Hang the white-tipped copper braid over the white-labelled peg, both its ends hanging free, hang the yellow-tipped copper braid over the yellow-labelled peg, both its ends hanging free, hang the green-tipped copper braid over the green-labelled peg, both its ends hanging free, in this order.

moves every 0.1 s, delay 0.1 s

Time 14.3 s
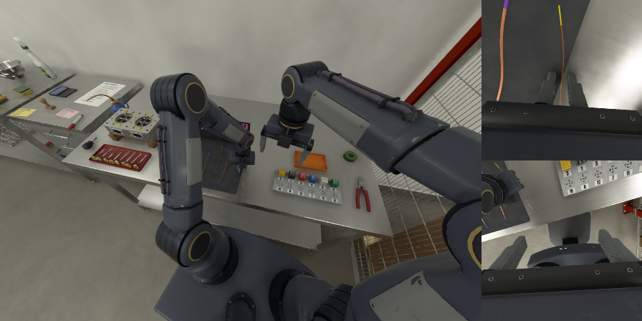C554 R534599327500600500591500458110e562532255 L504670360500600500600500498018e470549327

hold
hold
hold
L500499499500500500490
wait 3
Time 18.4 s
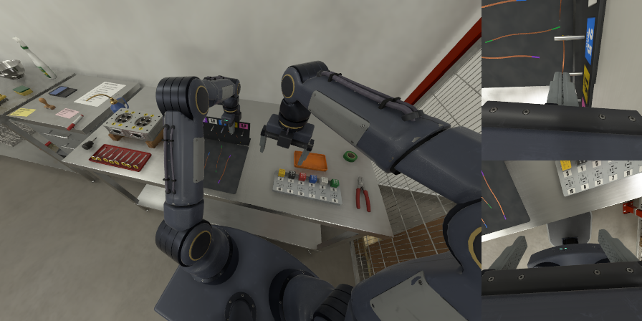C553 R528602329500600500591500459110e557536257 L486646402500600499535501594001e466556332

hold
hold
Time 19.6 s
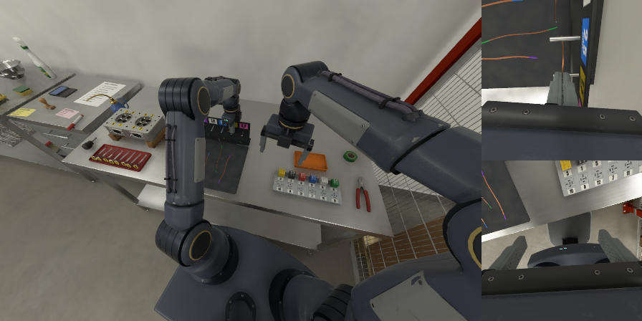C553 R528602329500600500591500459110e557536257 L486646402500600500535500594001e466556332

L500499499500500500509
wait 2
L501499498
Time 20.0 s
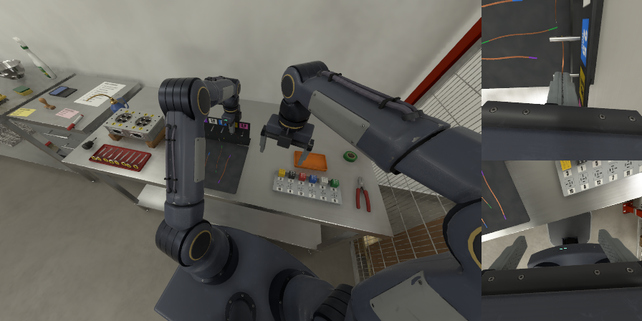C553 R528602329500600500591500459110e557536257 L486646402500600500535500594008e466556332

hold
hold
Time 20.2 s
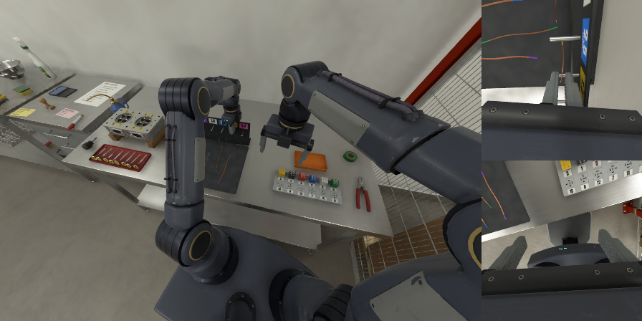C553 R528602329500600500591500459110e557536257 L486646402500600500535500594009e466556332

hold
L500496499500502500500
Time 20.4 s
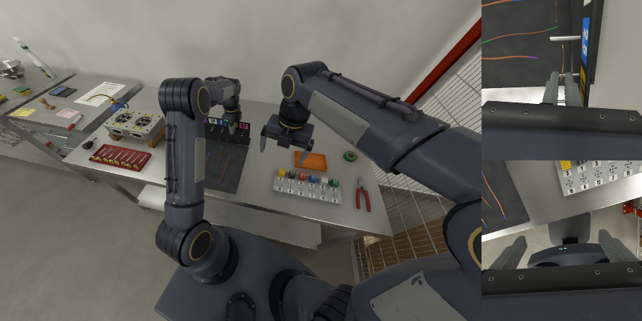C553 R528602329500600500591500459110e557536257 L486646402500600500536500593009e466556332

L500490499500504500500
L500487498501509500500
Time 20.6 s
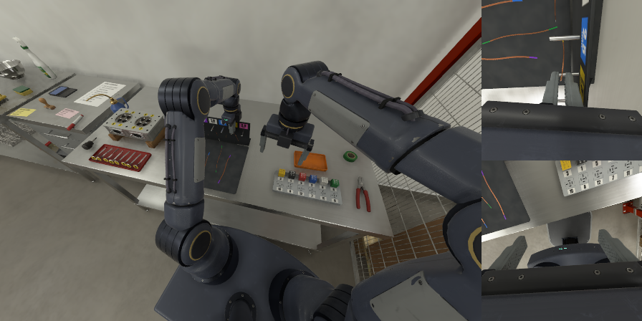C553 R528602329500600500591500459110e557536257 L486644402500600500538500593009e466556332

L500486496501514500500
L498490490500517500500
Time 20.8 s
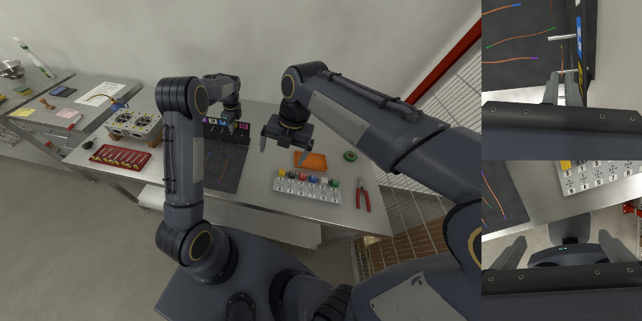C553 R528602329500600500591500459110e557536257 L486641401500600500550500586009e464555331

L495495483500518500509
L491499477500519500500
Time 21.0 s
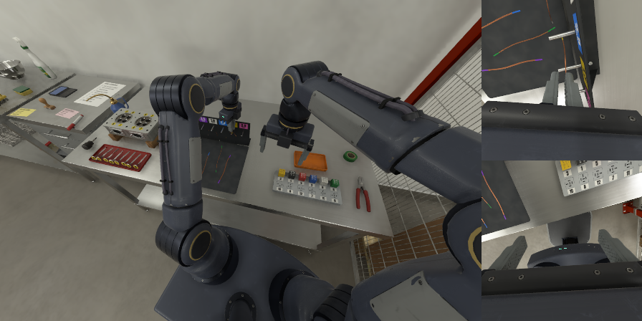C554 R534599327500600500591500458110e562532254 L491637396500600500560500580009e467549327

L487499473500519500500
L486499474500519500500
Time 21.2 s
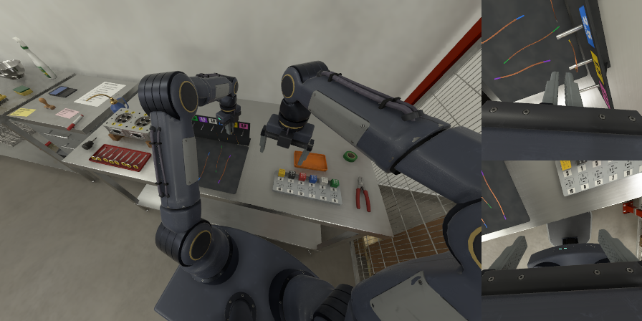C553 R528602329500600500591500459110e557536257 L482640392500600500570500571018e458549324

L486499479500519501500
L486501485499519501500
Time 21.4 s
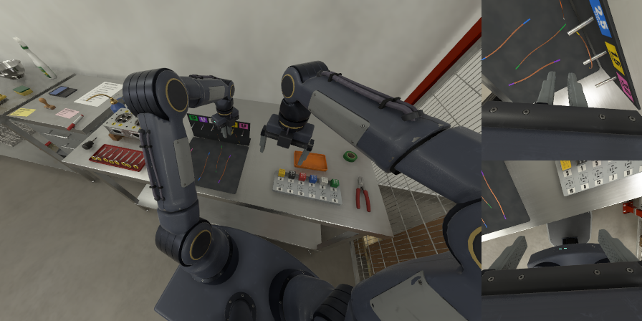C553 R528602329500600500591500459110e557536257 L478640387500600501582500557018e455547321

L487505490499518500500
L488513491500519500500
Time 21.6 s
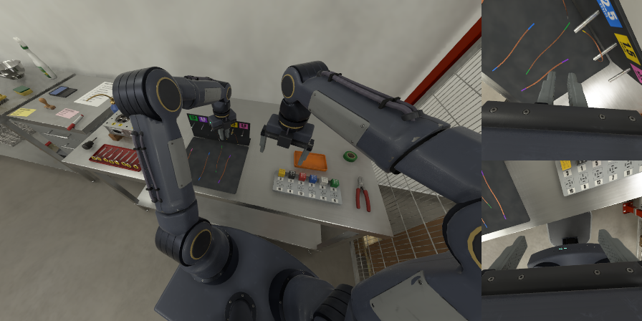C553 R528602329500600500591500459110e557536257 L476641386500600500588500548018e453547320

L487521492500519500500
L487528492500518500500
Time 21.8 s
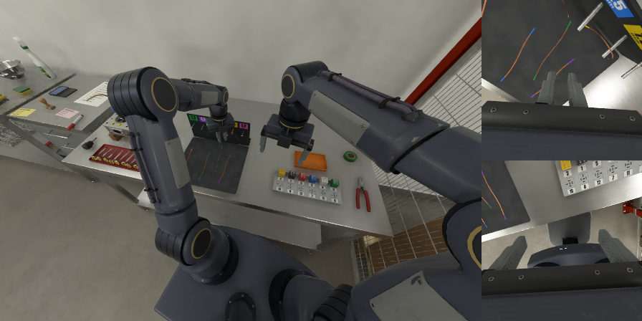C553 R528602329500600500591500459110e557536257 L473646384500600500594500535018e451547320

L488534492500519500500
L489536492500519500500
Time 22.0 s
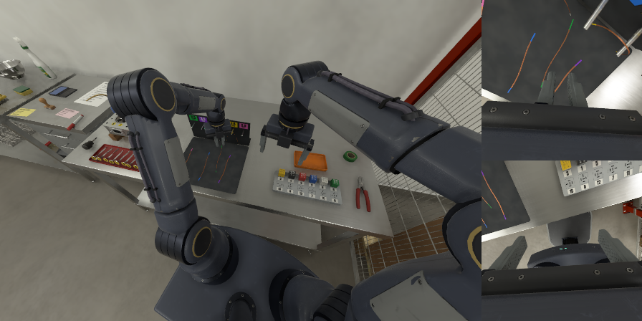C553 R528602329500600500591500459110e557536257 L470656382500600500599500517018e450549323

L490535493500519500500e492512514
L492531494500519500500
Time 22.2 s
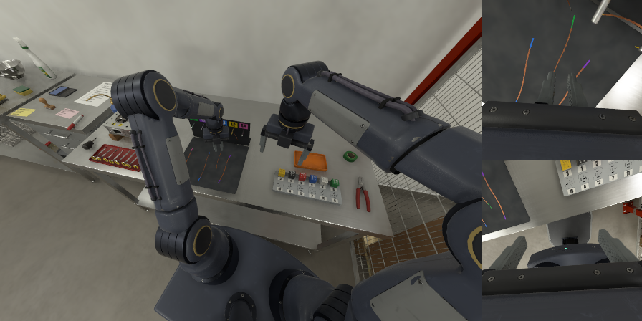C553 R528602329500600500591500459110e557536257 L468662381500600500600500506018e448551326

L495525496501518500500
L498517498501516500500
